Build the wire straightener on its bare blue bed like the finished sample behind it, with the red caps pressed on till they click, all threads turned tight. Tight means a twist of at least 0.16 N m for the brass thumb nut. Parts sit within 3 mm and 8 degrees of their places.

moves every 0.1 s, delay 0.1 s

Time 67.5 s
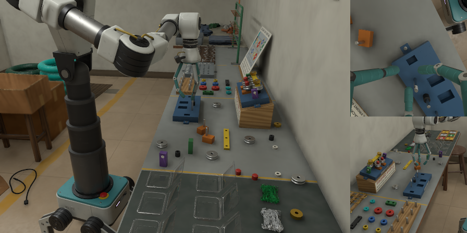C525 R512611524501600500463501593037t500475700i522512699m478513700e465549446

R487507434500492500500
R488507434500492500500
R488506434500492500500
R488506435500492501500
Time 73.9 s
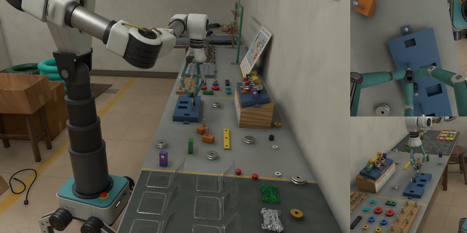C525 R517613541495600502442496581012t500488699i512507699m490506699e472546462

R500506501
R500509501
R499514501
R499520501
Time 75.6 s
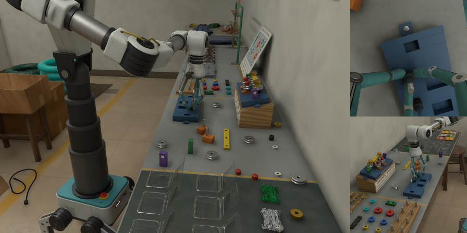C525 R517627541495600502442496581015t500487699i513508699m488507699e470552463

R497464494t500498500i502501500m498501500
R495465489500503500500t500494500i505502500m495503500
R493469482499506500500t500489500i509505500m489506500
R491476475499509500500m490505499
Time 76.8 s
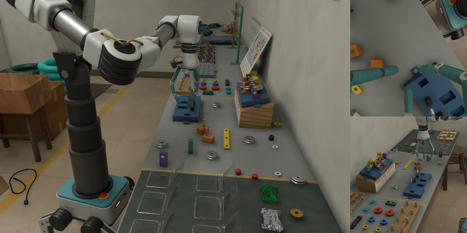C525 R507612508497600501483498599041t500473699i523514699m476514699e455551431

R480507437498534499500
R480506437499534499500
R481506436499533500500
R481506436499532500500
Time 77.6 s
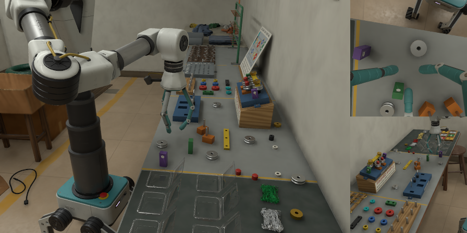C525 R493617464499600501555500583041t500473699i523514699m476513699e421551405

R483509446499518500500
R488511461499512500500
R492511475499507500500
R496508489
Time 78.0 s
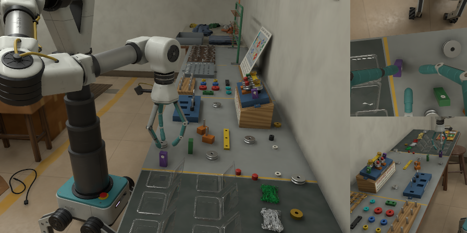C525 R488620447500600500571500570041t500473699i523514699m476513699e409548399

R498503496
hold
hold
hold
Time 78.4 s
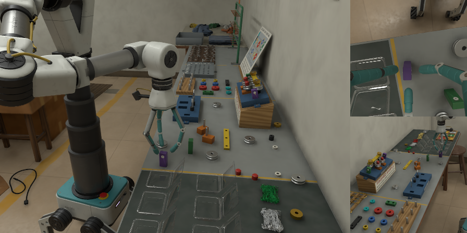C525 R487622445500600500572500569041t500473699i523514699m476513699e408548399

R499507500t500504500i496497500m504498500
R499515499500499500500t500510500i491494500m509495500
R499521499t500511500i490494500m510495500
R499519500t500500501i498499500m501500500
R500513501t500504499i493496498m506496498
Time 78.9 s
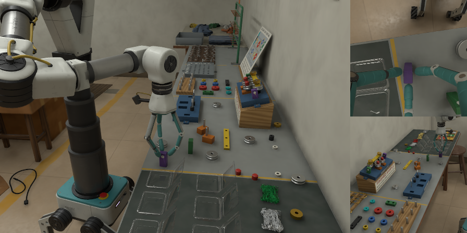C525 R487627444500600500572500570020t500484699i514508699m485509699e408550400

R499507501t500509497i488493496m512493496
R500503501t500512496i486492495m514492495
R499501501t500508497i490494496m509495497
Rt500508498i489493496m510494497
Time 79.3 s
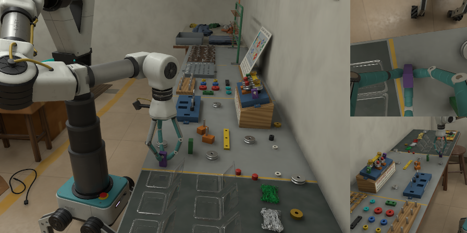C525 R487630444500600500572500570015t500485698i511507698m488507698e408551400

Rt500509498i489492496m510494497
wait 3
R500494504
R501487509
R505483522
R509482536500499500500e523503509
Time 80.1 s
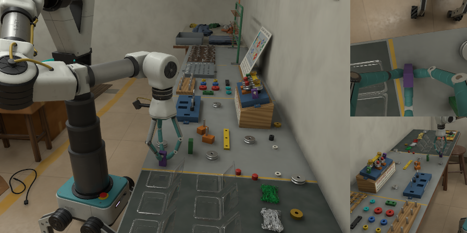C525 R487628445500600500572500570015t500485699i511507699m488507698e409551400

R512486551
R515489559500498500500t500508497i489491495m510495496
R515492564500498500500
R516493566500497500500
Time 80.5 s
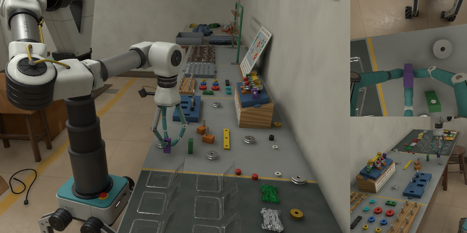C525 R492624462500600500571500571015t500485698i511507699m489507698e422555407

R516493566500497500500
R516494566500497500500
R516494566500497500500
R516494566500497500500
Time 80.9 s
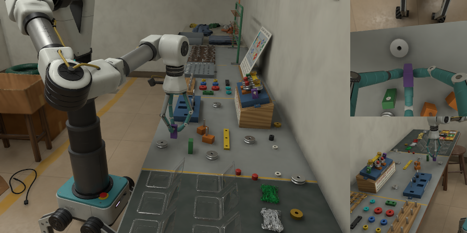C525 R498622483500600500568500573015t500485698i512506699m489507698e437560420

R516494566500497500500e541503544
R516494566500497500500e543491541
R516495566e542487542
R516495565500498499500
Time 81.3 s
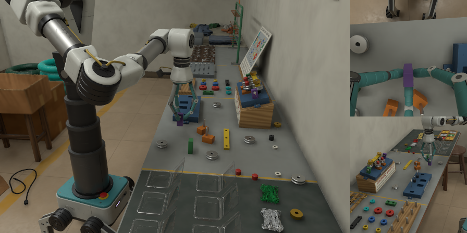C525 R504620505499600500566501576015t500485698i512506699m489507698e452559435

R515497561500498499500
R513499555
R509503541
R506505527501499500500
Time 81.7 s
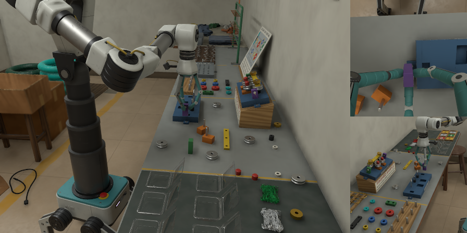C525 R510620525499600499564501577015t500485698i512506699m489507698e462558451

R503505513
hold
hold
R499499501
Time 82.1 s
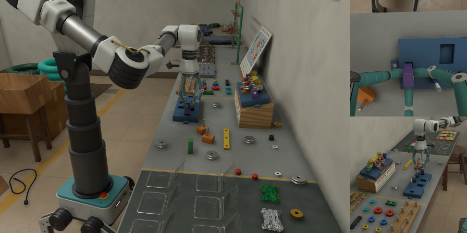C525 R512622529499600500564501577015t500485698i512506699m489507698e462559453

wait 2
R499500501
R500502501501501500500i488491495m509495497
hold
R500502501
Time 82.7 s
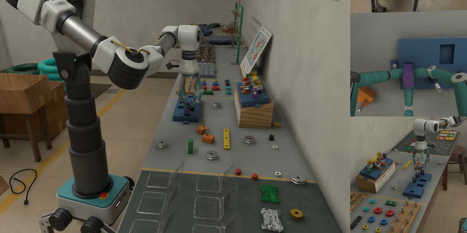C525 R511622530499600501564500577015t500485698i512506699m489507698e462559453

R499502502
R499503502
R499504502
R499506501
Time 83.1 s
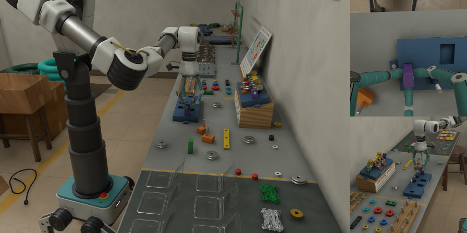C525 R512623530499600501564500577015t500485698i512506699m489507698e461560453

R499509501
R499510501t501508498i487491494
R500508501
hold
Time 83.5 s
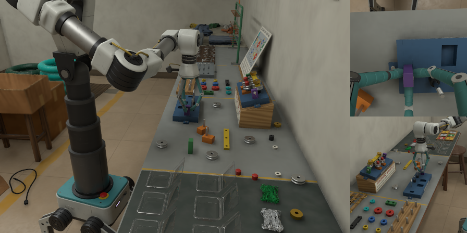C525 R511626530499600501564500577015t500485699i511506698m489507698e461561453

hold
hold
Rt500504499i494495498m504498499
R500498501t500501500i500500501m500500501
R500491500t500499500i501501500m499501500
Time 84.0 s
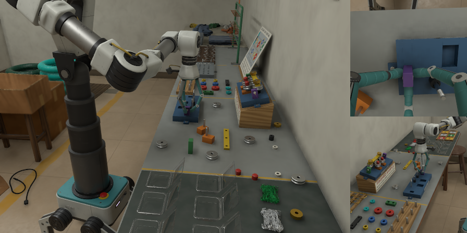C525 R512627530499600501564500577016t500484699i512506699m488507698e461561453

R500482499t500498500m499501500
R502476494500499500500t500498500i501500499m498501499
R504474488500497500500t500497500i502501500m497501500
R508478478500493500500t500492500i509505500m492505500
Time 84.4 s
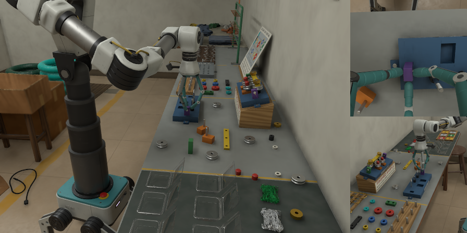C525 R512620528499600501563499577021t500481699i514508699m486508698e462558452

R511482469499489500500t500486500i514508500m487508501
R515489459499483500500t500488500i513508500m487508501
R517493452499477500500i508505501
R520498446500472499500
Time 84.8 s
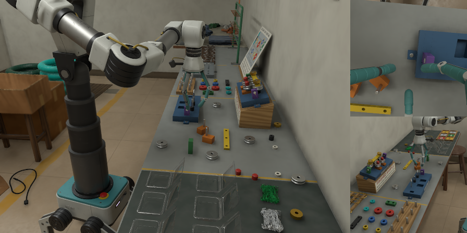C525 R516616515499600501549500587053t500467699i529517699m472517699e461553443

R521500443500470499500t500499500
R520504444499471499500
R519506447499473500500
R516511455499478500500
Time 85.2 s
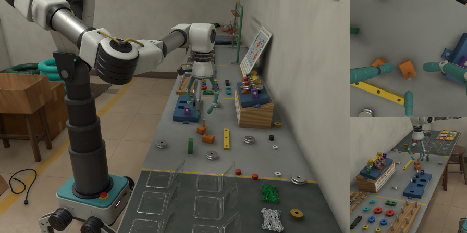C525 R523617496500600500517500598055t500466699i530517700m471517699e457548432

R514514462499483500500
R510519473499489500500
R507522481499493499500
R504523490
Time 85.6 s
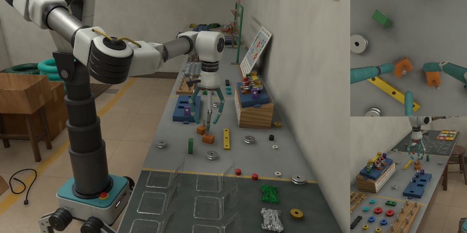C525 R527623485500600500501500600055t500466699i530517700m471517699e455547428

R502521495500499499500e497505500
R500514499
hold
hold
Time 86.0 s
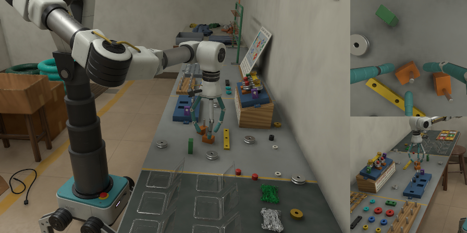C525 R528629483500600500500500600055t500466699i530517700m471517699e454548428

hold
hold
R500504501t500505501i495497500m504497501
R500509501t500510501i490494500m509495501
R500510501t500512500i489494500m510494500
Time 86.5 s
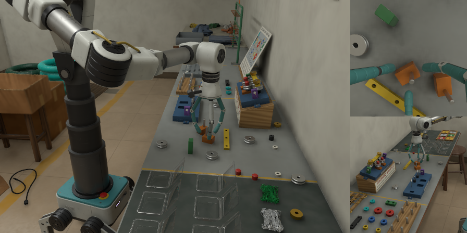C525 R528630483500600500500500600044t500472700i525514700m475514700e454549429

R500507501t500503499i497498499m504498499
Rt500508498i491495497m510494497
R499501501t500512497i485491495m515491495
Rt500508498i490494497m510494497
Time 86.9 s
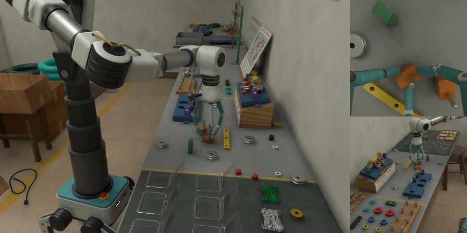C525 R528632483500600500500500600029t500479699i518511699m482511699e454550429

Rt500508498i489494497m511493497
Rt500509497i488493496m512492496
hold
Rt500510497i488493496m513492495
hold
Ri487493496m513491495
Rt500511497
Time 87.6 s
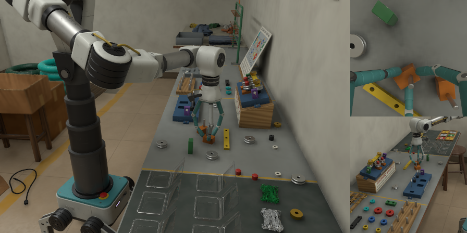C525 R528632483500600500500500600028t500479698i517510698m483511698e454550429

Rm514491495
Ri487493496m514490495
R499494501t500512497i486492496m515490495
R499486502
R499476504i486492495m516489494
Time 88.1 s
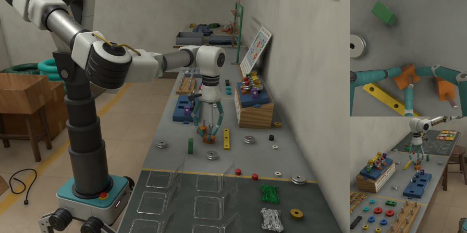C525 R527631483500600500500500600028t500480699i517510699m482511699e454549429

R498467507500502500500t500513496i484491494m518488493
R496464513500508500500
R494465521500518500500
R490470529500528501500
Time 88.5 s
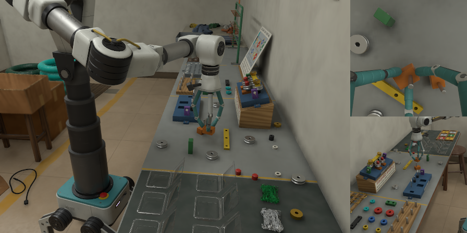C525 R527621486500600500508500600027t500480698i517510699m482511699e455546428

R488475535500538501500
R487480539500544500500
R487484540500547500500
R487488539500548500500e507513523
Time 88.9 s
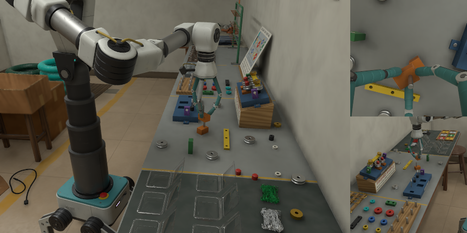C525 R523614498500600500552500585027t500480698i517510699m482511699e458549434

R488490538500549500500e509507520
R488491536500549500500e510501518
R488492535500549500500e512496516
R488492534500549500500e511494516
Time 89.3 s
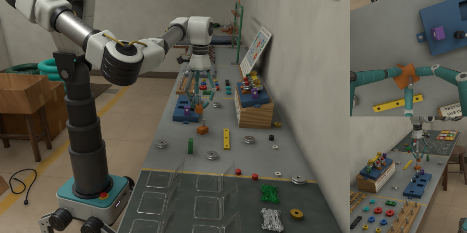C525 R519611511500600500590500544027t500480698i517510699m482511699e461551441

R488492535500550500500e512492516
R489492535500550500500e512492517
R488492535500550500500e514487515
R488492536500549500500i484492494m517487493e512491518
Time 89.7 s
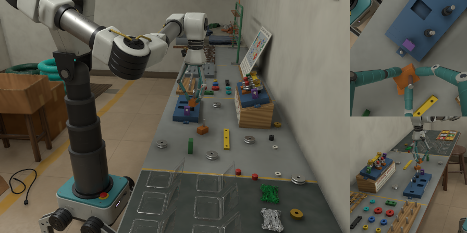C525 R516609522499600500599500488027t500480698i517510699m482511699e466548447

R488492536500549500500e512492520
R487493538501549500500e511494523
R487494540500548500500e510497525
R486498540500545500500e510495525
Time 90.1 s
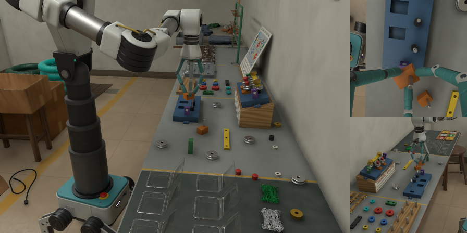C525 R512607534499600500577500436027t500480698i516510698m482510699e470546454

R487504538500540500500e508499526
R489510533500533500500i486491495e504505523
R491517527500526500500e499513521
R493524521500518500500e496516517
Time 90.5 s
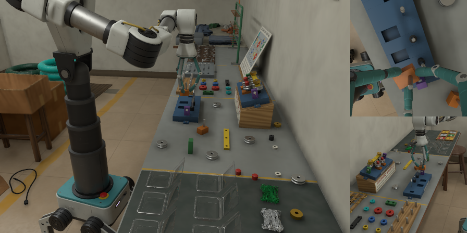C525 R509610546499600500545500410027t500480698i516510698m482510699e472547463

R494531515
R496533509
R497531505
R499522502
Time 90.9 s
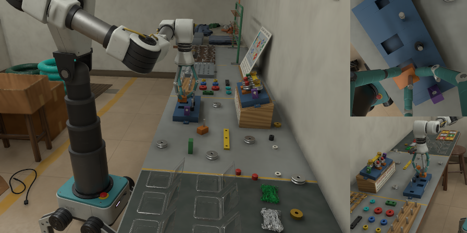C525 R508621550499600500537500407027t500480698i516510698m482510699e470553467

R499512501
R500503500500500499500
hold
R499499501
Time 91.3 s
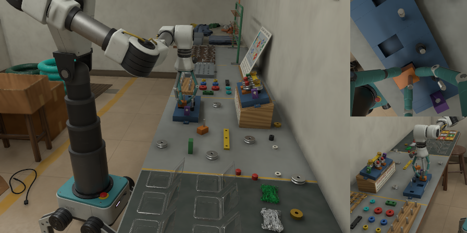C525 R508624550499600500537500407027t500480698i516510698m482510699e469554467

hold
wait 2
R500499501500499501500
R501500501500497502500
R501502501
